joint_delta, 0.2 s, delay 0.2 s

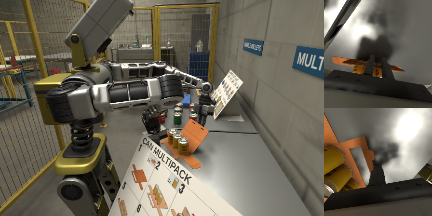R joints 96 -5 -126 106 -106 53 5, 308 53 14, 14 6 -99, -91 -38 -15, 0. L joints 88 24 -107 57 115 -78 54, 536 150 91, -19 -21 -96, 43 -89 11, 20. Torso joints 474. Base. Camera 301 -742 563, 4 93 -37, 100 -5 -2

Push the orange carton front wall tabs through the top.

R523490485593284561704500 L556513451613461535582500 T498
